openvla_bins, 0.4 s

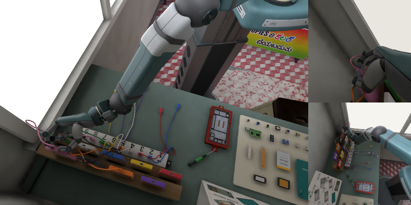R -283 139 556, -36 89 -27, -92 -38 -3, 1, tips 18 35 106, 24 56 109, 7 45 63. Base. Camera 1599, 7 -45 -89

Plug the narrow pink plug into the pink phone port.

128 128 128 128 128 128 0 127 126 130 127 131 130 128 128 128 128 128 128
